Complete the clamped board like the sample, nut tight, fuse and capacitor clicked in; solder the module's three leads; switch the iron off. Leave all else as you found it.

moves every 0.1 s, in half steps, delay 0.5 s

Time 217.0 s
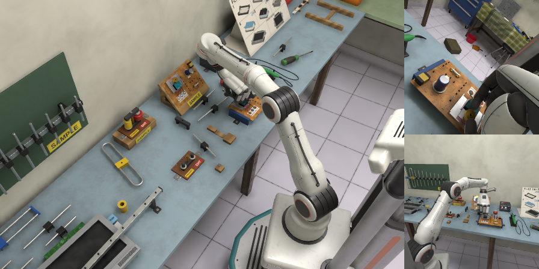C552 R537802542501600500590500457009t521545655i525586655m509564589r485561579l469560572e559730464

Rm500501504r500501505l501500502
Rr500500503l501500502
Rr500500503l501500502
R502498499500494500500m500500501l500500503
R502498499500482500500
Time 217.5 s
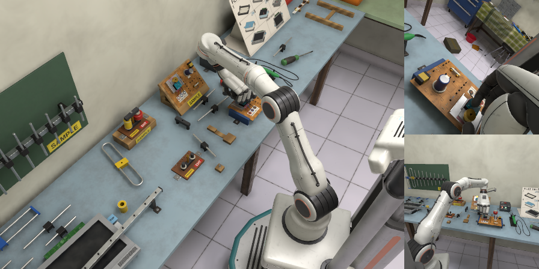C552 R537803541500600500590500456019t524537655i524594656m509561602r486557588l469556580e559730464

R502498496500468500500
R503498498501456502500l501499501
R503496498501444502500
R503496498502434499500
R503496498502428499500
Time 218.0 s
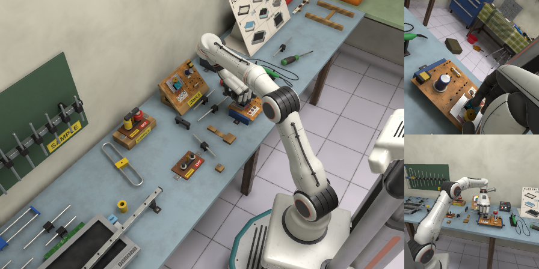C552 R537803542500600500592500460018t524539655i524595656m509562605r486557593l469556583e559730464

R502496499501426502500
R503496500501426502500
R504496499501426502500
R503498498501426502500
R503496500502426503500
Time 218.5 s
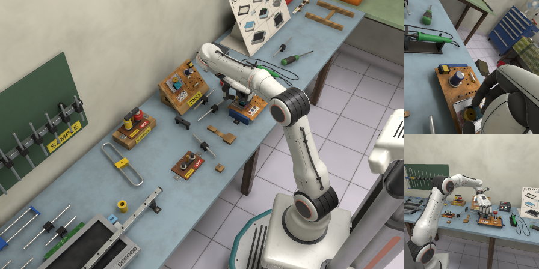C552 R537803542501600500600499509018t524539655i524595656m509561605r486557594l470555585e563721453

R503496500502426503500
R503496500504426502500
R503498500504428502500
R503496500501432502500
R501496502500438503500
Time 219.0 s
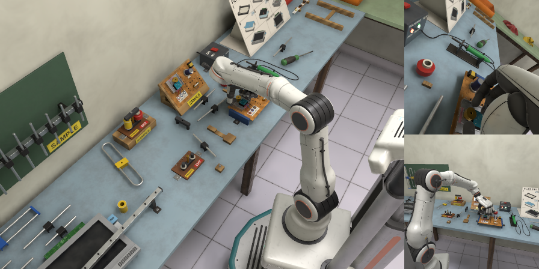C552 R537803542500600499570501572018t524539655i524595656m509561605r486557594l470555585e574710436

R501496502502444503500
R503498500502452503500
R503496500501460502500
R501498502501470502500
R501498502500484503500
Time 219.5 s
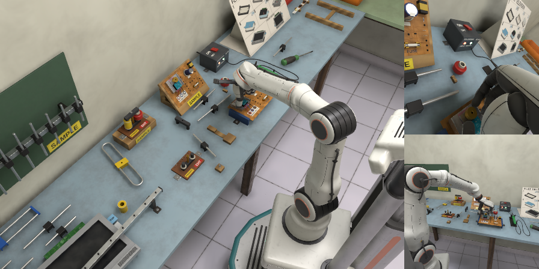C552 R537803542501600499509501600018t524539655i524595656m509561605r486557594l470555585e585706424

R501498502500494503500
hold
hold
Rt500502500i500498500
Rt500505500i500495500
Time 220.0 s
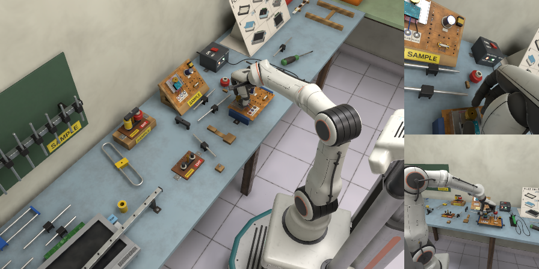C552 R537803543501600500471500596018t524539655i524595656m509561605r486557594l470555585e588706421

hold
Ri500495500
Ri500495500
Rt500501500i500495500
Rt500502500i500495500
Rt500503500i500500499
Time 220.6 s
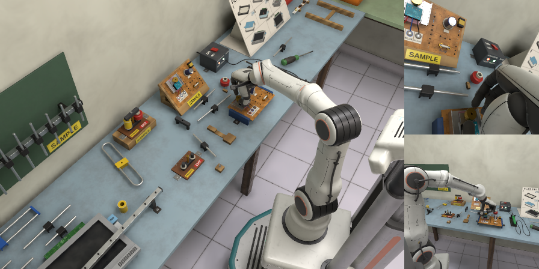C552 R537802543500600500470500595015t524541655i524593656m509561605r486557594l470555585e588706422

Rt500504500i500501499
Rt500504500
Rt501502499i501496499
Rt502512494i503485494m500500497r500501497l500501497
Rt503522488i505476487m500499495r500500496l501500496
Rt503526485i505474484r500500496l501501496
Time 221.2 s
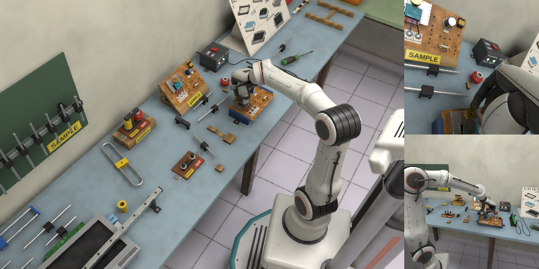C552 R537802543500600500470500596007t524546655i525587657m509561605r486557594l470555585e588706422

Rt504527485i506473484m500500495r500500496l501501496
R499500498m500500495r500500496l501501496
Rr500501496
Rm500500496r500501496l500501497
R499500498t504527485m500500496r500501496l500501497
R496500498
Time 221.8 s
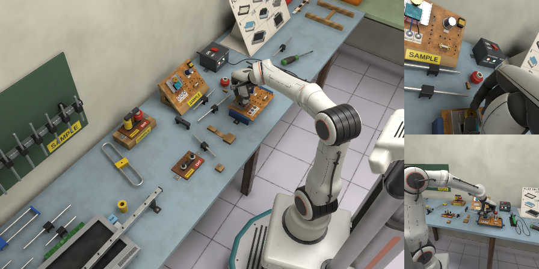C552 R537802543500600500470500596003t524548654i525585656m509561601r486557589l470556581e588706422

Rm500501496r499501497l500501497
hold
hold
R496500498500510500500m500502498r500502498l500501499
R498500497500522500500
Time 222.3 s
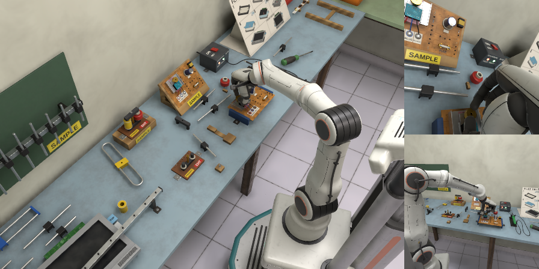C552 R537802543500600500470500596003t524549654i525585656m509561593r486558583l470558575e588706422

R498502497500534500500
R499502496499544498500
R500500497500542497500
R502502496500538497500
R502502496500542500500
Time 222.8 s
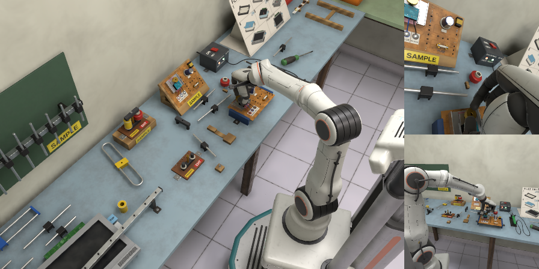C552 R537802543499600500476500597004t523549654i525585657m509563589r486560580l469559572e588706422

R503500498499548498500
R505500496499542498500
R504502495500532497500t513527485r499501500
R505502496499520498500
hold
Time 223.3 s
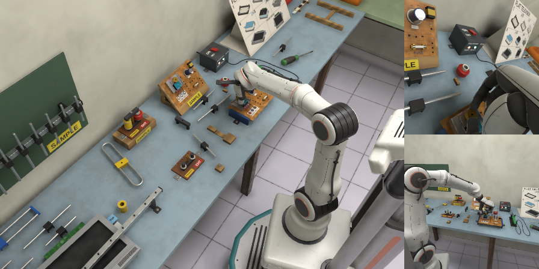C552 R537802543499600500511500599004t519549654i525585656m509564589r486560579l469560572e587706423

R506500495500504500500
hold
hold
R506502495500518500500t514527484i505474484
R505502494500532500500
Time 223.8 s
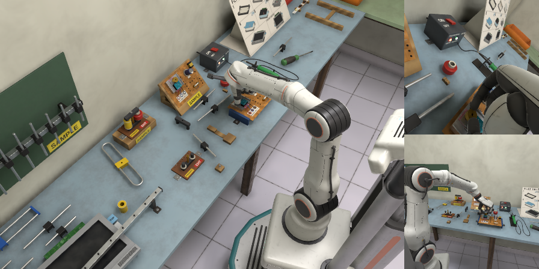C552 R537802543500600500537500593004t517549654i525585657m509564589r485561580l469560572e583707427

R505502494499536498500
R504502495499534498500
R504502495499522498500
Rt515527484
hold
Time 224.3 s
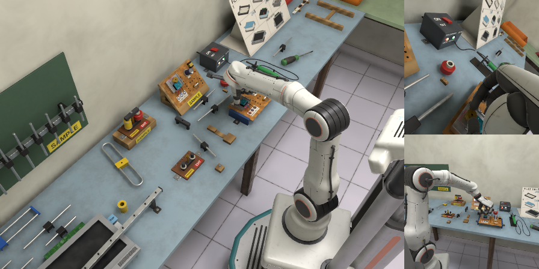C552 R537802543499600501544500590004t518549654i527585657m509564589r485561580l469560572e582707427

hold
Rt508515494i501486493
Rt499500500i500499500
Rt500499500i500501500
Rt499498500i500502500
Rt499497500i500502500
Rt500497500i500503500
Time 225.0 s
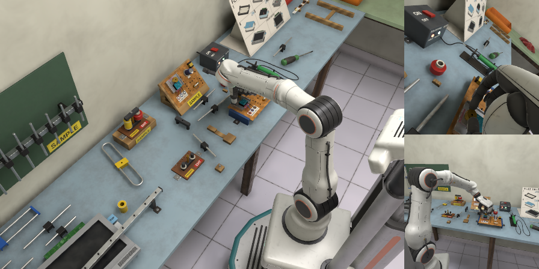C552 R537802543500600501558499581004t518549654i527585657m509564589r485561580l469560572e578708431

R502498499501502502500t502493500i498506500m500498506r500499502l501497503
Rt504494500m500497510r500497509l500498504
R500498500500500500500t505496500i498503499m500497511r500499507l501497508
Ri499500499m500500509r500499504l501499504
Ri499499500m500501506r500500503l502497505
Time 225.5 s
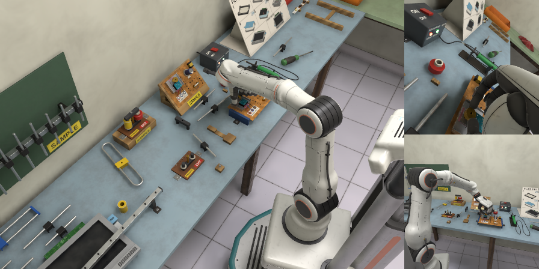C552 R537803542500600500559500580007t518547654i527588657m509564589r485561580l469560572e578708431

Rt501500500m499501504r500500503l501499504
Rr500500503l501499503
Rr500500503l500500502
R502488499m500500501l500501502
R503472500r500499502
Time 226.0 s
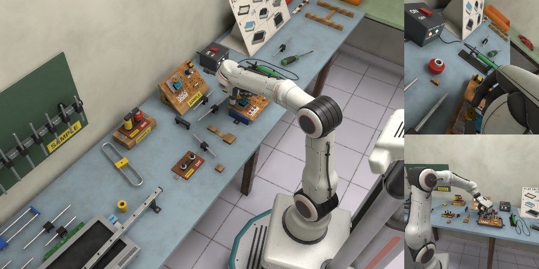C552 R537803542500600500560500580015t523541654i525593656m509561601r486559587l469556579e578708431

R507458510r500499502
R516454528
R522460539
R522470536
R516480525
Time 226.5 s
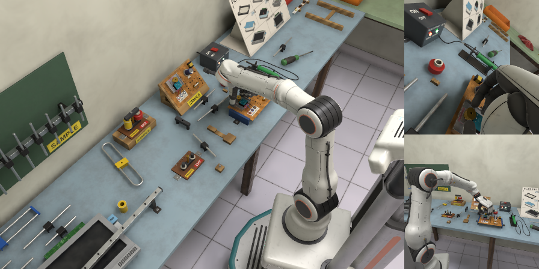C552 R537802542500600500560500580015t524541654i524593657m508561605r486558592l470555584e579708431

R507490512
hold
hold
hold
Rt501499502i500502502m500501501
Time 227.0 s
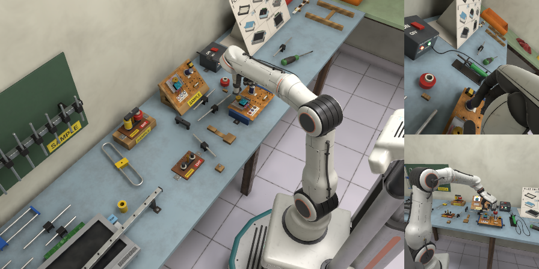C552 R541791549500600500560500580015t524541654i524593657m509561605r486557594l470556585e579709433

Rt501491512i499513514m499501514
Rt500472522i502533522m498520549
Rt498454519i507546516m497551566
Rt499457508i505536505m499580553
Rt498474499i507519498m502559522
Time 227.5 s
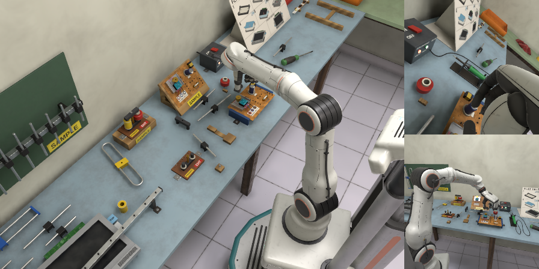C552 R542790551500600500560500580015t524541654i524593657m509561605r486557594l470556585e579709434

Rt499489497i505507498m503535502
Ri504503499m502514499
Rm501509500
hold
hold
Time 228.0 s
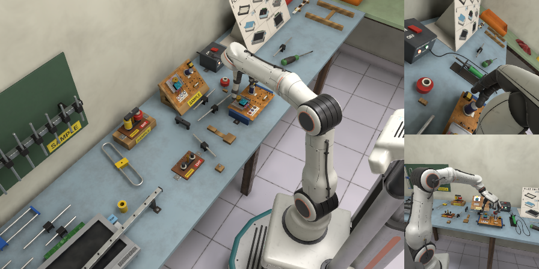C552 R542790551500600500560500580123t523491677i529644678m506626679r486557594l470556585e579709434

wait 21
R515492514504500505500t500510502i500493501m500497500
R531484532508500511500t500515502i500488501m500492500
R550478547512502516500t499517502i500486501m500488500
R560476557516502521500t499513500i500488500m500488500
R566478565518502524500t500511500i500488500m500488500
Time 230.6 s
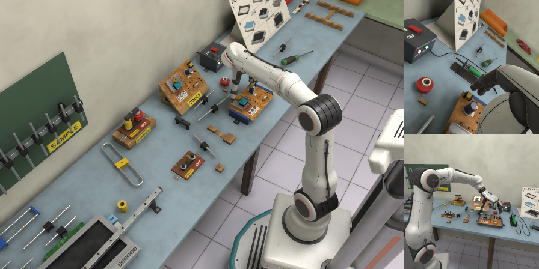C552 R542790551500600500560500580136t522485675i534649677m509649678r486557594l470556585e579709434

R569484568520502523500t500511500i500489500m500488500
R570496570520502523500t500513500i500488500m500488500
R569506568520504523500t500511500i500488500m500488500
R569514568520504523500t500509500i500488500m500488500
R564518565520504520500t500508500i500488500m500488500
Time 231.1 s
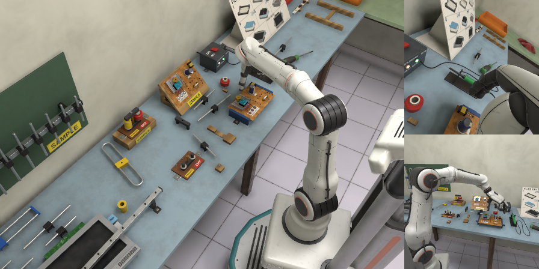C552 R551787561489599508560500580110t521503677i534632678m509637678r486557594l470556585e583708433

R550524550516504515500t500508500i500488500m500488500
R534526532511502512500t500509500i500489500m500488500
R518516514t500509500i500495500m500488500
R507504502504502502500t500503500i500497500m500495500
Rt500503500m500496500
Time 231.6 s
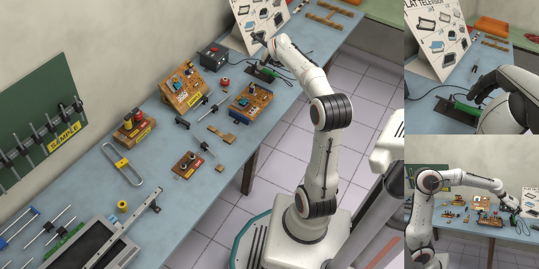C552 R568786581468592523561501579074t521520677i534613678m509618678r486557594l470556585e588709437

Rt500502499i500497499m500498499
Rt501510498i499494499m500494498r500500497l501500497
Rt500502500i500499500m500499500r500499500l501500500
R499498498t500507499i500498500m500497500r500500498l500500498
R496500498t499496501i500503501m500503501r500500502l500500502
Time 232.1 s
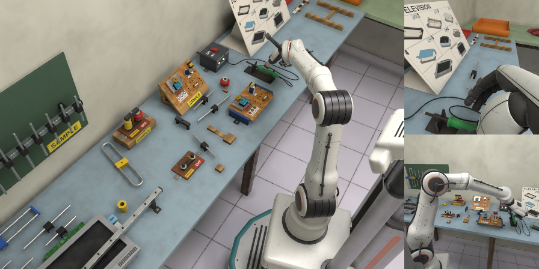C552 R576791589460587531562501578046t521532677i534600678m509600678r486557594l470556585e590710441

hold
hold
hold
R498516504500498500500
R493536508
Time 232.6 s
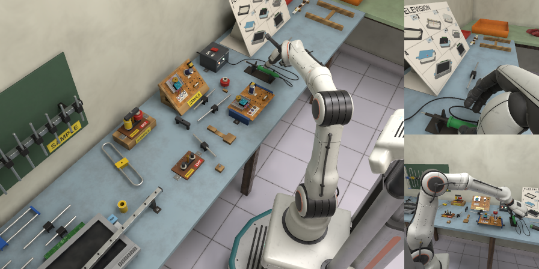C552 R576791589461586531562500578037t522538676i533596678m509596677r486557593l470556583e590710441

R490544510500498500500
R487538510
R489532508
R491528504500500500500
R494514502
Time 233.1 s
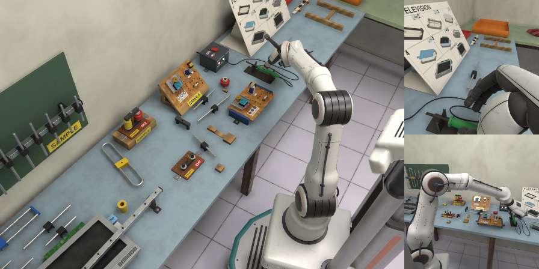C552 R575792590460586531562500579042t521535677i533598678m509598678r486557594l470556585e590710442

hold
hold
hold
hold
hold
